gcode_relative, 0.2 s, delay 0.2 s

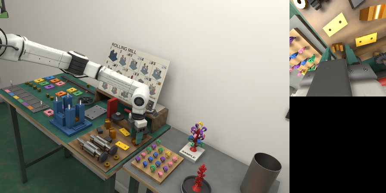R 837 -236 45, 0 0 -100, 22 98 0, 48. Base. Camera 179 -851 741, 66 59 -46, 71 -70 12

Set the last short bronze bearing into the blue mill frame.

G91 G1 X-0.4 Y0.3 Z-0.7
